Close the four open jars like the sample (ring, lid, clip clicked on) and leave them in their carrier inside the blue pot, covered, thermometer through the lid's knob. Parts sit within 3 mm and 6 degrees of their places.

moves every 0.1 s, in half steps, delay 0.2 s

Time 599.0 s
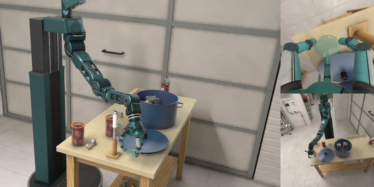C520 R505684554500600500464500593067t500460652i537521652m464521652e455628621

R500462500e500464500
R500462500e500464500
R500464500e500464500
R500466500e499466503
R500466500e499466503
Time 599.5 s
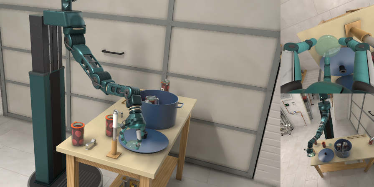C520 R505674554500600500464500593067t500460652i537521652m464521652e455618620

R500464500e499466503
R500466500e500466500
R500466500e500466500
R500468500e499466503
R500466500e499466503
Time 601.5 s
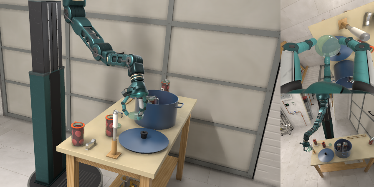C520 R505636554500600500464500593067t500460652i537521652m464521652e455579620

R500498500
hold
hold
R481492500499504498500
R458486501497508499500
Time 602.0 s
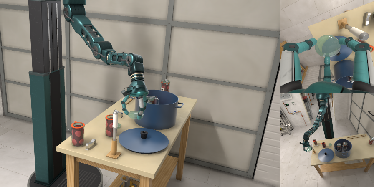C520 R505636554500600500464500593067t500460652i537521652m464521652e455578621

R427482504500510500500
R403478507501512502500
R385482513501516502500
R379492518500518500500
R381512528501518502500
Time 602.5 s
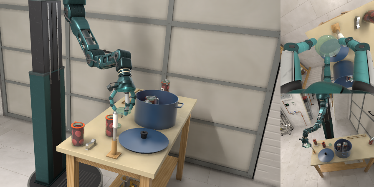C520 R487632555500600499473501596067t500460652i537521652m464521652e446590624

R386530537501518502500
R396550545501516502500
R404562551503516501500
R412568558503516501500
R416566565501516502500
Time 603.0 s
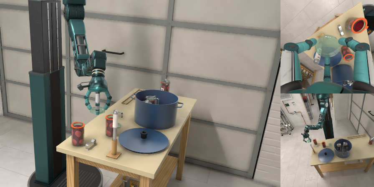C520 R456639565501600499489501599067t500460652i537521652m464521652e429608635

R420564572501514502500
R427562572501514502500
R440554562501512502500
R454540548501510502500
R475522528
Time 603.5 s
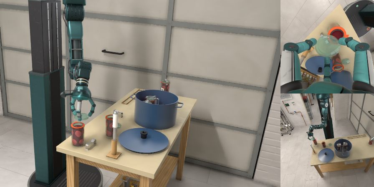C520 R434657583500600500504500600067t500460652i537521652m464521652e414620657

hold
hold
hold
hold
hold
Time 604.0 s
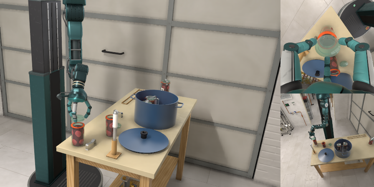C520 R429661588500600500507500600067t500460652i537521652m464521652e410622666

R500518500
R502536499i489495498m511493497
R500538500
R500528500
R500516500i489495498m511493497
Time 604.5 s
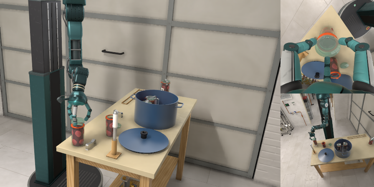C520 R429665588500600500507500600067t500460652i537521652m464521652e410622666

Ri489495498m511493497
Ri489495498m511493497
Ri488495498m511493497
Ri488495497m511493497
hold
Rt500504500i494497499m505496499
Rt500501500i500500501m501500500
R499498498499498498500t500499500i501501500m499500500
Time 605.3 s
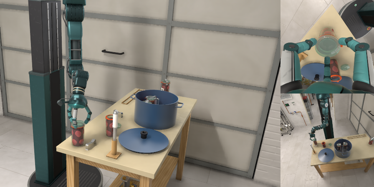C520 R430669588500600500507500600066t500459652i537521652m464521652e410622667

Rt500499500i501501500m499501500
R500498500500500500500t500498500i502501500m498501500
Rt500497500i502501500m498501500
R502484506t500491500i507504500m493504500
R507460515500498500500t500486500i511506500m489507500
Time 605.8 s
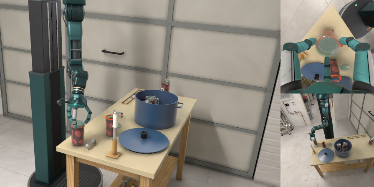C520 R429669587500600500506500600072t500457652i539523653m462522652e410622667

R519456538502496499500t500488500m489506500
R533472571502494496500
R545492597502490496500t500497500
R551506610504488495500
R553516613506488494500
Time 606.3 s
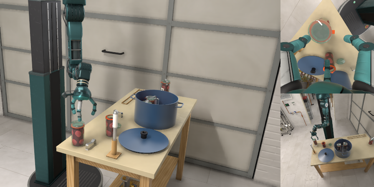C520 R435661599502600500502500600098t500443652i550529653m450529653e409623672

R553524613505490492500
R552528612505490492500
R552528612506490494500
R552528612506488494500
R555528612506488494500
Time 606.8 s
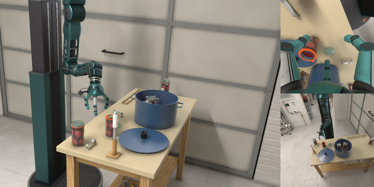C520 R449666630507600503492497600100t500442653i550529653m450529652e396622687

R555528612506490494500
R555528612506490494500
R555528612507488493500
R556528614508488495500
R556528614507488496500
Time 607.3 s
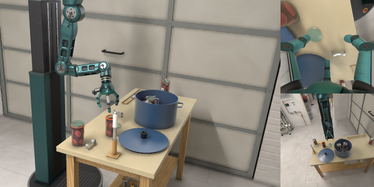C520 R464673661511599507481495598100t500442653i550529653m450529652e388621680

R556526614507490496500
R549524604507490496500
R540520586507492496500
R526514557505494497500
R513504525
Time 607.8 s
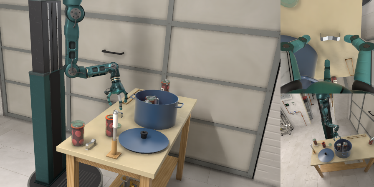C520 R477680691514598513471492595100t500442653i550529653m450529652e401623676

R503500505
hold
hold
R502528499503500501500
R500556500503502501500
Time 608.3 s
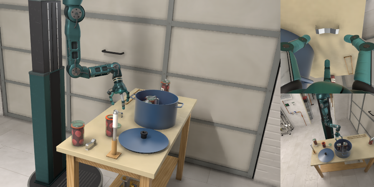C520 R480681696514598515469490595100t500442653i550529653m450529652e406623677

R500558500
R500546500
R499526498
R499508498
hold
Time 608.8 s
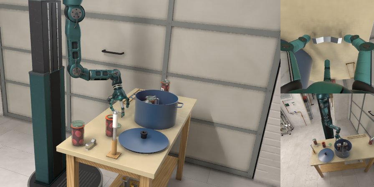C520 R480694696514598516470489595100t500442653i550529653m450529652e407623678

R500500500
Rt500503500i498499500m502499500
R501500502498498501500t500509500i493496500m507496500
Rt500512500i490494500m510494500
Rt500511500i490494500m510494500
Rt500498500i501500500m510494500
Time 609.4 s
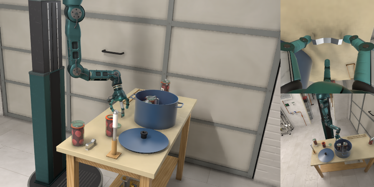C520 R480694696514598515469490595090t500447653i547527653m453527652e407623678

Rt500512498i484491497m513492497
Rt500526494i467481490m527484491
Rt500537488i456474481m535480482
R499496498t500536489i457475482m526485486
R495472489500504500500t500540487i453473479m515491492
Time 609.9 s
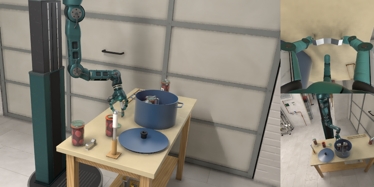C520 R480694696514598515469490595067t500451652i544525652m478513648e407623678

R488450474500510500500t500537489i455474481m501499503
R474448441500524500500t500535490i457475483m495503507
R463454408500536500500t500532491i460477485m492505506
R455460391500542500500t500529493i463479488m492504504
R452464386498544501500t500527494i465480490m494504503
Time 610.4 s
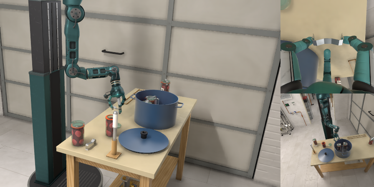C520 R476684686516598514482489598054t500452652i544525652m494503642e402623676

R452464386498546501500i466481490
R453464385498546501500i465480489m499501500
R453464385498546501500t500529493i464479488m502499499
R452464386498546501500
R453464385498546501500t500530492i462479487m503498498
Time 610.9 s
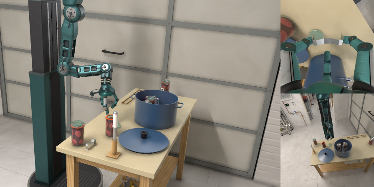C520 R463674655520598507523489597059t500452652i544525652m488507645e391621680

R453464385498546501500i462479487m501499499
R452464383497546502500t500529493i463479488
R454464382497546502500i463480488m499501501
R454464382498546501500
R454466382498546501500
